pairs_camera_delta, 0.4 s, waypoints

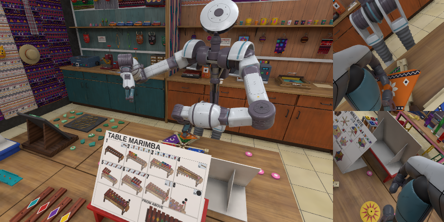R -215 -63 1022, 0 91 42, 15 42 -90, 16, tips 24 33 133, 26 83 135, 9 54 93. L 147 173 1207, -2 90 43, -49 36 -79, 2, tips 24 -41 133, 27 -71 135, 9 -55 79. Base. Camera 1536, 1 -90 -43

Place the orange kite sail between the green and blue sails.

R: position x=+0 y=+0 z=+0 grip=+1 thumb thumb_x=+0 thumb_y=+0 thumb_z=+0 index index_x=+0 index_y=+0 index_z=+0 middle middle_x=+0 middle_y=+0 middle_z=+0 | L: position x=+65 y=+34 z=-14 rotation rx=-0.6 ry=+23.2 rz=+9.5 grip=-2 thumb thumb_x=+1 thumb_y=-6 thumb_z=-2 index index_x=+1 index_y=+6 index_z=-3 middle middle_x=+0 middle_y=+0 middle_z=+0 | base forward=+0 left=+0 turn_left=+0.0
